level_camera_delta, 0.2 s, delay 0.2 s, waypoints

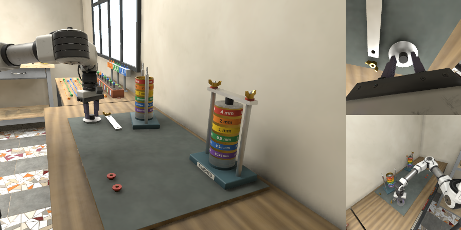R -354 362 1070, 0 100 0, -55 0 -83, 40. Base. Camera 1264, 2 30 95, 100 -5 0

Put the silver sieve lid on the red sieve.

R500502500500500500460 B500500500
